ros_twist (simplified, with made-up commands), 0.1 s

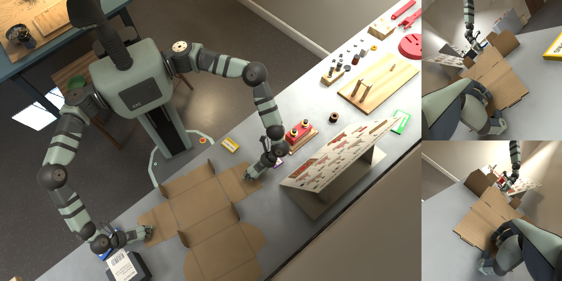R 524 -241 1, -11 15 -98, 16 98 13, 16, tips 14 19 91, 14 58 91, 5 37 63, -8 33 55. L 516 259 1, -11 -16 -98, -19 97 -13, 16, tips 14 -19 91, 14 -58 92, 5 -37 63, -9 -34 55. Base. Camera 903 73 1170, -47 8 -88, 43 89 -15

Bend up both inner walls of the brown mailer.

right_twist: {linear: {x: 0.000, y: 0.018, z: 0.056}, angular: {x: 0.00, y: 0.00, z: 0.00}}
right_gripper: {position: 0.003}
right_thumb: {thumb_x: 0.000, thumb_y: 0.000, thumb_z: 0.000}
right_index: {index_x: 0.000, index_y: 0.000, index_z: 0.000}
right_middle: {middle_x: 0.000, middle_y: 0.000, middle_z: 0.000}
right_ring: {ring_x: 0.000, ring_y: 0.000, ring_z: 0.000}
left_twist: {linear: {x: 0.000, y: -0.020, z: 0.058}, angular: {x: 0.03, y: -0.04, z: 0.01}}
left_gripper: {position: 0.003}
left_thumb: {thumb_x: 0.000, thumb_y: 0.000, thumb_z: 0.000}
left_index: {index_x: 0.000, index_y: 0.000, index_z: 0.000}
left_middle: {middle_x: 0.000, middle_y: 0.000, middle_z: 0.000}
left_ring: {ring_x: 0.000, ring_y: 0.000, ring_z: 0.000}
cmd_vel: {linear: {x: 0.000, y: 0.000}, angular: {z: 0.00}}
